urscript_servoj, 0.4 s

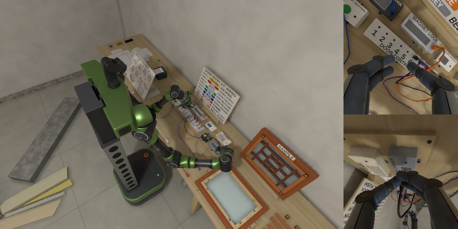R joints 44 22 88 64 -85 160, 565 -432 87, 22 67 -71, -97 6 -25, 0, tips 0 -7 145, 12 1 143, -12 15 146. L joints -31 21 121 5 -92 153, 543 -30 180, 30 8 -95, 57 -81 11, 22, tips 0 20 146, 12 -19 147, -12 -19 147. Torso joints 558. Base. Camera -102 -810 1360, 33 52 -79, 85 -53 0
servoj([0.7743, 0.3798, 1.5423, 1.1188, -1.4806, 2.7854]) # right
rq_move(255) # right
set_thumb([0.000, -0.007, 0.145]) # right
set_index([0.012, 0.001, 0.143]) # right
set_middle([-0.012, 0.015, 0.146]) # right
servoj([-0.5375, 0.3593, 2.1058, 0.0874, -1.6127, 2.6742]) # left
rq_move(211) # left
set_thumb([0.000, 0.020, 0.146]) # left
set_index([0.012, -0.019, 0.147]) # left
set_middle([-0.012, -0.019, 0.147]) # left
set_torso([0.558])
set_base([0.000, 0.000, 0.0000])

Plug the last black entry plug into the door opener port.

servoj([0.7751, 0.3666, 1.5211, 1.1295, -1.4571, 2.7408]) # right
set_thumb([0.000, 0.000, 0.142]) # right
set_index([0.012, -0.001, 0.143]) # right
set_middle([-0.012, 0.000, 0.141]) # right
set_middle([-0.012, -0.019, 0.146]) # left
set_base([0.000, 0.000, 0.0002])
